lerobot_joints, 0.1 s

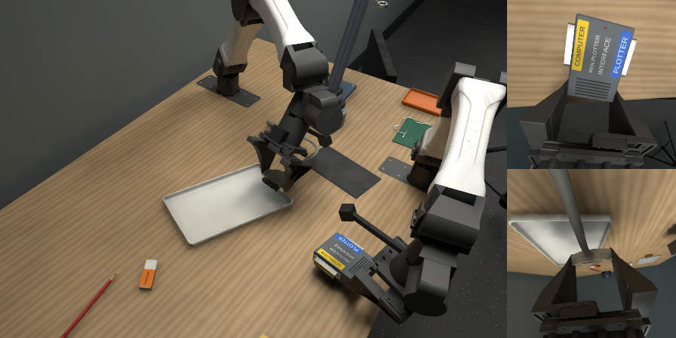R joints 60 34 75 57 122 62, 340 66 64, 56 -8 -82, 12 99 -2, 61. L joints -16 31 85 70 76 64, 427 319 48, -4 -27 -96, -99 16 0, 70. Camera 946 428 724, -61 -43 -67, -60 80 4
{"right_j1.pos": 59.8, "right_j2.pos": 33.7, "right_j3.pos": 75.3, "right_j4.pos": 56.6, "right_j5.pos": 122.0, "right_j6.pos": 62.3, "right_grip.pos": 81, "left_j1.pos": -15.6, "left_j2.pos": 31.4, "left_j3.pos": 85.3, "left_j4.pos": 69.8, "left_j5.pos": 75.7, "left_j6.pos": 64.4, "left_grip.pos": 93}

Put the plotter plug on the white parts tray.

{"right_j1.pos": 57.9, "right_j2.pos": 32.9, "right_j3.pos": 77.1, "right_j4.pos": 55.5, "right_j5.pos": 123.0, "right_j6.pos": 63.1, "right_grip.pos": 68, "left_j1.pos": -15.6, "left_j2.pos": 32.6, "left_j3.pos": 87.7, "left_j4.pos": 66.2, "left_j5.pos": 75.7, "left_j6.pos": 64.4, "left_grip.pos": 79}
